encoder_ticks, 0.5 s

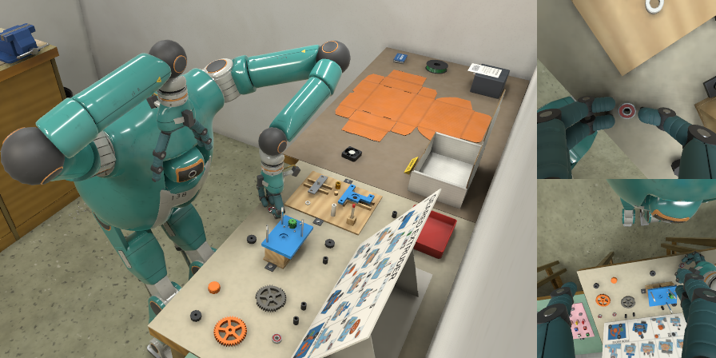R joints 149 73 -71 125 139 -98 0, 277 -127 1147, 0 0 -100, 0 100 0, 126, tips 0 -75 146, 12 74 147, -12 74 147. L joints 124 61 -103 134 -89 65 67, 350 112 853, 1 -1 -100, 87 -50 1, 26, tips 0 22 129, 12 -21 131, -12 -21 130. Torso joints 411. Base. Camera 937 -683 1783, -46 62 -64, 80 61 1
3744,2880,1239,3467,3631,932,2053,126,0,-75,146,12,74,147,-12,74,147,3460,2742,880,3573,1036,2783,2806,26,0,22,129,12,-21,131,-12,-21,130,411,0,0,2048

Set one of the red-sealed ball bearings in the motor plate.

3742,2880,1238,3468,3631,933,2052,126,0,-75,146,12,74,147,-12,74,147,3462,2740,875,3573,1034,2779,2807,16,0,17,130,12,-16,131,-12,-17,131,411,0,0,2048
